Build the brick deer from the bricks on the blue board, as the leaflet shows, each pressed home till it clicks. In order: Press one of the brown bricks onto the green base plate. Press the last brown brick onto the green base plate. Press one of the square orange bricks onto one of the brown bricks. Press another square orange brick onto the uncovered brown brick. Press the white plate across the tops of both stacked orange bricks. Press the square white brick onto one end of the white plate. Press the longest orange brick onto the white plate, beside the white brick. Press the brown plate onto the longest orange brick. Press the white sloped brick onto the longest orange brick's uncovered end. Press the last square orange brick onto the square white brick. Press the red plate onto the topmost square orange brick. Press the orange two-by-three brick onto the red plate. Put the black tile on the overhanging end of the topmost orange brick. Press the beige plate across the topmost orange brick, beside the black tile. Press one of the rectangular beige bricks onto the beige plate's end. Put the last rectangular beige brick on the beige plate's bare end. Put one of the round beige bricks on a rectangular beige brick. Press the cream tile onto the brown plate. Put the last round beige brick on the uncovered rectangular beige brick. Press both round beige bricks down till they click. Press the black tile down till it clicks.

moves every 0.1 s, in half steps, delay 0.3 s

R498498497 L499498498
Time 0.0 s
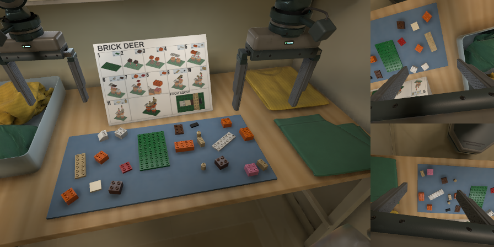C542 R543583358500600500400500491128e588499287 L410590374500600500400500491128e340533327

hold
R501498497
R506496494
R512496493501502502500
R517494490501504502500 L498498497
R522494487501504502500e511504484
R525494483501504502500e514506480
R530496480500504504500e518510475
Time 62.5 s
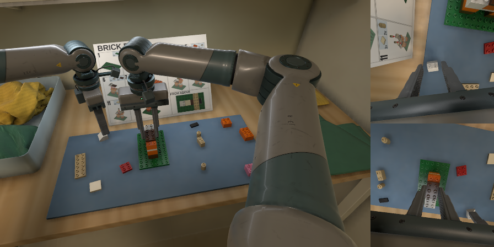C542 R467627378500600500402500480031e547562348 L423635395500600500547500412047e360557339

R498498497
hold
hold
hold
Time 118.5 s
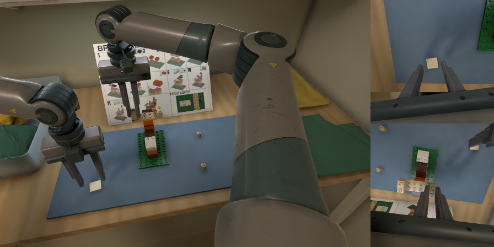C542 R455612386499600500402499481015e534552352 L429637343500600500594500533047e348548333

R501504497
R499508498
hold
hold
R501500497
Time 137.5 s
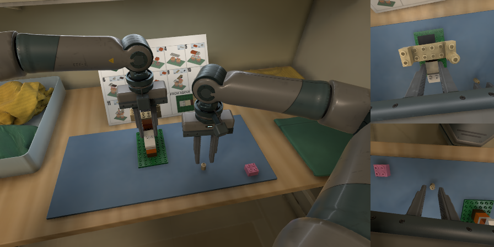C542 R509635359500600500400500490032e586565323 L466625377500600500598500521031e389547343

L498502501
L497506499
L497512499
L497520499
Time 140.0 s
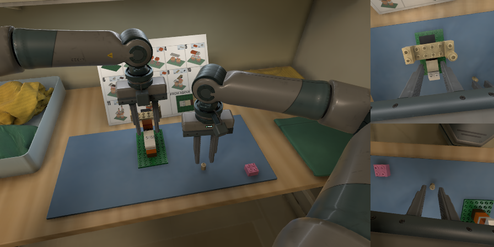C542 R509635359500600500400500490032e586565323 L466622377499600500598501521044e389545342

L498498497500500500460
L498498497500500500460
L499498498502500499485
hold
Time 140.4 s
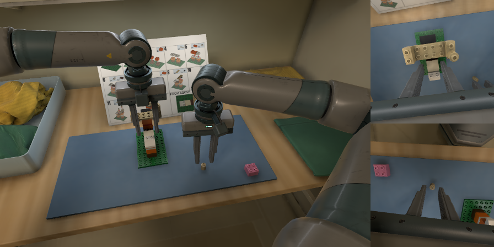C542 R509635359500600500400500490032e586565323 L466622377500600500598500521044e389545342

L499504498
L497508499
L498514497
L499514498
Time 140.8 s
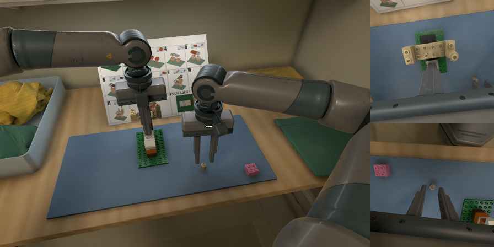C542 R509635359500600500400500490032e586565323 L466623377500600500598500521000e388545342

L499514498
L499516498
hold
L499514498
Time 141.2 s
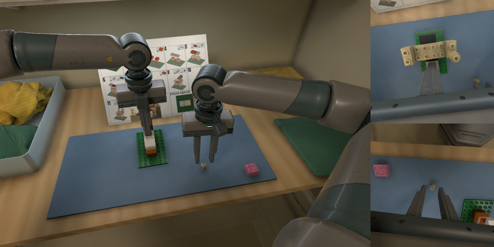C542 R509635359500600500400500490032e586565323 L466624377500600500598500521000e388546343

L499504498
L499494498
L499492498
hold
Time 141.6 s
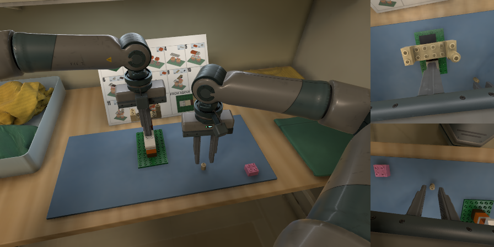C542 R509635359500600500400500490032e586565323 L466624377500600500598500521000e389547343

hold
hold
hold
R499524498
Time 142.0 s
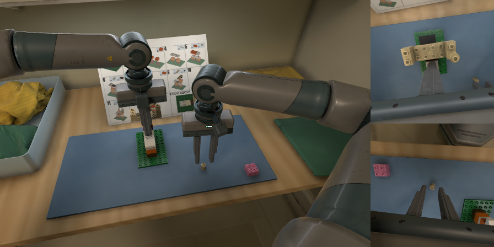C542 R509635359500600500400500490032e586565323 L466624377500600500598500521000e389546343

R499546498
R498548497
R499530498
hold
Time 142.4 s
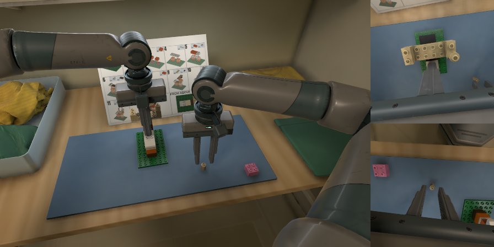C542 R509637359500600500400500490032e586566323 L466624377500600500598500521000e388546342

R499502498500500500469
hold
hold
hold
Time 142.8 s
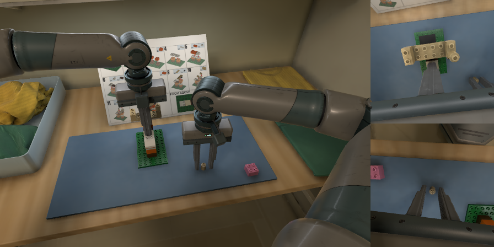C542 R509643359500600500400500490032e586569323 L466624377500600500598500521000e388546342

L495494496
L484474493
R497492499 L465454488
R491460501e493476509 L428454480
R480424505 L395470472e400474485
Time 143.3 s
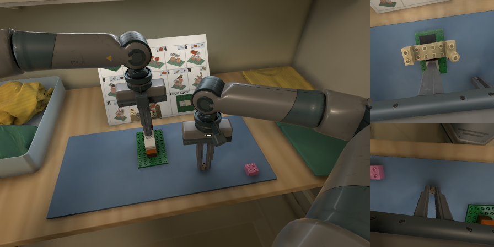C542 R509643359500600500400500490015e586569323 L466623377500600500598500521000e388545342

R458394516502498499500 L373492466
R435384527500494500500 L366508463498502501500
R416386539499494498500 L366524463
R401394545499492498500 L372536465
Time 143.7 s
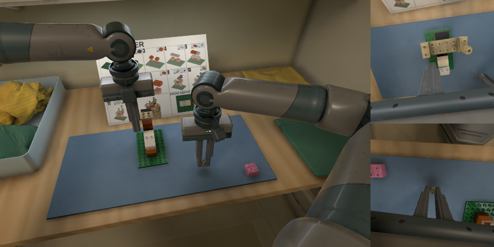C542 R508638359500600500400500490015e585566324 L456617374500600501598500521000e377541341

R390406549500492500500 L383548467
R383418554500492500500 L396556471
R375432556501494502500e377460564 L421558477
R372444558503494501500e367460558 L446554483
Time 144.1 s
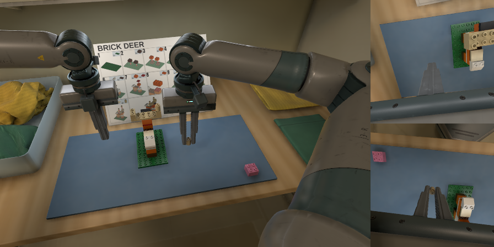C542 R493616367500600500401500486015e569554337 L430621368500600501598500520000e350543334

R372460558503494501500 L472534491
R379476556503494501500 L487518494
R404498546503496501500
R434516530 L501498497
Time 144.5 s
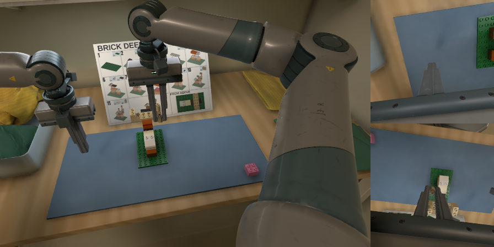C542 R474605376500600499401500483015e552549345 L418630365500600500598500520000e341547330

R467520515503498501500
hold
hold
hold
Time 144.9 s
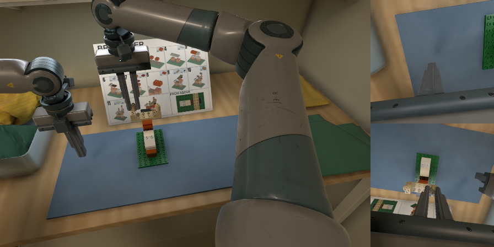C542 R456604384501600499402501480015e533547351 L416633364500600500598500520000e340549330

hold
hold
hold
R502498499 L502498499
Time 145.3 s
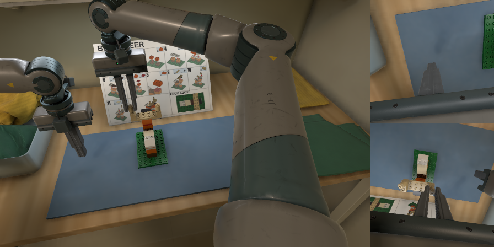C542 R454606385500600500402500479015e532548352 L416633364500600500598500520000e340549330

L503498498
hold
L502498499
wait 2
R501504495
R500510493
R500510500
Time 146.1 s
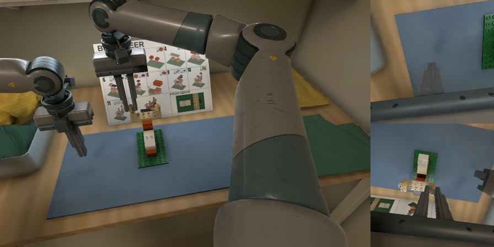C542 R454606385500600500402500479015e532548352 L417633364500600500598500520000e341549330

R500504507
R501500502
R504500491
R502500496
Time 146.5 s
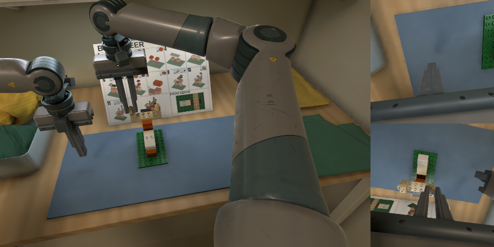C542 R454607385500600500402500479015e532549352 L417632364500600500598500520000e341549330

R503500505
R503500501
R505500492
R502500496
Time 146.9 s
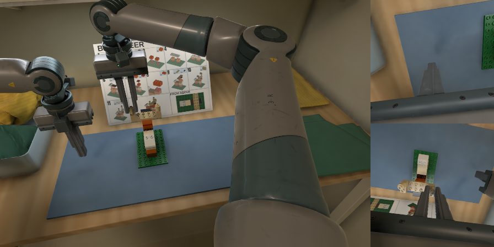C542 R455607385500600500402500479015e532549352 L417633364500600500598500520000e341549330

R502500503
R502500503
R501500497
R501502495
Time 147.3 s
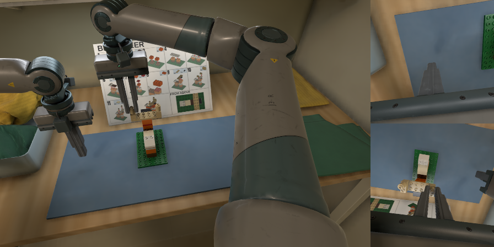C542 R455607385500600500402500479015e533550352 L417632364500600500598500520000e341549330

R500504496
hold
R501502497
hold
